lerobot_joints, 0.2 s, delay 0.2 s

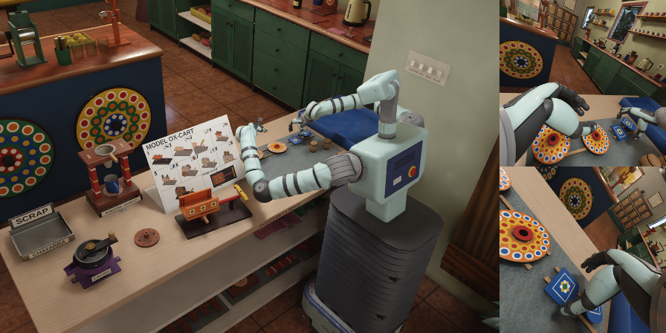R joints 88 44 -78 90 73 -83 96, 618 -95 865, 0 -7 -100, 100 2 -1, 70, tips 13 -2 104, 18 80 105, 3 81 105. L joints 49 48 -17 91 107 -63 63, 608 148 985, -11 -90 -42, -99 7 11, 21, tips 13 -22 104, 18 -56 105, 3 -56 105. Torso joints 193. Base. Camera -690 1351 2088, 60 -53 -60, -63 -77 4
{"right_j1.pos": 87.8, "right_j2.pos": 43.9, "right_j3.pos": -78.0, "right_j4.pos": 90.2, "right_j5.pos": 73.1, "right_j6.pos": -82.9, "right_j7.pos": 95.7, "right_grip.pos": 87, "right_thumb_x.pos": 12.7, "right_thumb_y.pos": -2.2, "right_thumb_z.pos": 104.5, "right_index_x.pos": 17.7, "right_index_y.pos": 80.1, "right_index_z.pos": 104.9, "right_middle_x.pos": 3.3, "right_middle_y.pos": 80.9, "right_middle_z.pos": 105.1, "left_j1.pos": 49.1, "left_j2.pos": 47.8, "left_j3.pos": -16.9, "left_j4.pos": 90.7, "left_j5.pos": 106.9, "left_j6.pos": -62.9, "left_j7.pos": 63.4, "left_grip.pos": 26, "left_thumb_x.pos": 12.7, "left_thumb_y.pos": -22.2, "left_thumb_z.pos": 104.2, "left_index_x.pos": 17.8, "left_index_y.pos": -56.1, "left_index_z.pos": 105.1, "left_middle_x.pos": 3.1, "left_middle_y.pos": -55.9, "left_middle_z.pos": 104.7, "t1.pos": 193.4, "forward.pos": 0.0, "left.pos": 0.0, "turn_left.pos": 0.0}

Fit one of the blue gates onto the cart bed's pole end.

{"right_j1.pos": 85.6, "right_j2.pos": 43.8, "right_j3.pos": -77.2, "right_j4.pos": 90.1, "right_j5.pos": 70.3, "right_j6.pos": -80.2, "right_j7.pos": 98.9, "right_grip.pos": 88, "right_thumb_x.pos": 12.5, "right_thumb_y.pos": -2.2, "right_thumb_z.pos": 104.3, "right_index_x.pos": 17.7, "right_index_y.pos": 80.2, "right_index_z.pos": 104.8, "right_middle_x.pos": 3.2, "right_middle_y.pos": 80.9, "right_middle_z.pos": 105.0, "left_j1.pos": 49.1, "left_j2.pos": 47.8, "left_j3.pos": -16.9, "left_j4.pos": 90.7, "left_j5.pos": 106.9, "left_j6.pos": -62.9, "left_j7.pos": 63.4, "left_grip.pos": 26, "left_thumb_x.pos": 12.8, "left_thumb_y.pos": -22.0, "left_thumb_z.pos": 104.2, "left_index_x.pos": 17.8, "left_index_y.pos": -56.2, "left_index_z.pos": 105.1, "left_middle_x.pos": 3.1, "left_middle_y.pos": -56.0, "left_middle_z.pos": 104.6, "t1.pos": 193.4, "forward.pos": 0.1, "left.pos": -0.2, "turn_left.pos": 0.0}
